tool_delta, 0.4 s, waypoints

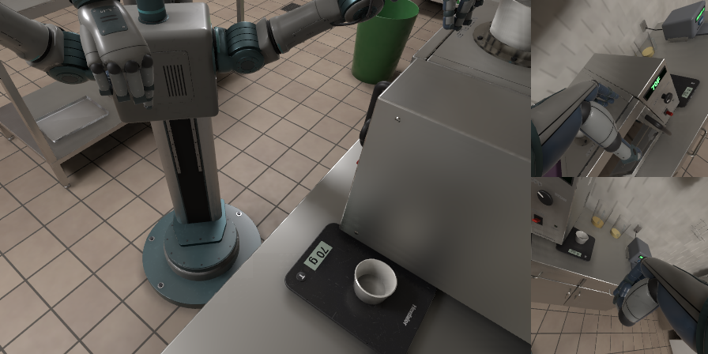R -170 326 444, 2 100 -2, 50 -3 -87, 0, tips 22 46 81, 17 52 120, 6 36 87, -9 31 79, -20 32 71. L 240 227 554, 0 100 0, -49 0 87, 93, tips 15 10 122, 21 -103 119, 4 -105 123, -13 -106 119, -28 -102 98. Camera 1504, 1 74 67, 100 -2 0

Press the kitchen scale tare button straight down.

R540572550491504496500t500500500i500498499m500500500r500500500l500500500 L500499501500500500500
